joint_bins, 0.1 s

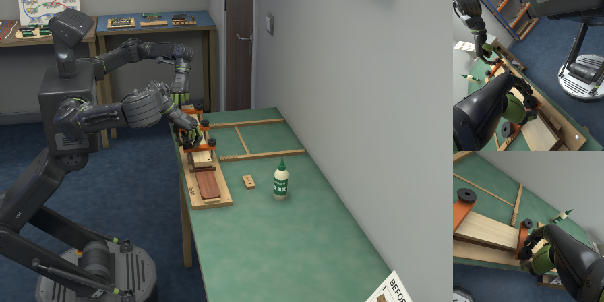R joints 120 44 -110 134 70 -87 107, 404 -163 102, 0 -1 -100, 96 -30 0, 33, tips 14 23 124, 24 71 126, 6 71 125, -10 40 64, -22 40 57. L joints 91 52 -83 102 124 -79 -61, 407 159 100, 1 0 -100, 34 94 0, 34, tips 16 -22 124, 24 -71 125, 7 -71 125, -10 -40 66, -21 -39 59. Torso joints 339. Base. Camera 235 -1685 916, 17 86 -48, 98 -20 0

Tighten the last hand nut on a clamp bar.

128 128 128 128 128 128 128 89 128 128 128 128 128 128 128 128 128 128 128 128 128 128 129 128 128 128 128 128 128 128 90 128 128 128 128 128 128 128 128 128 128 128 128 128 128 128 128 128 128 128
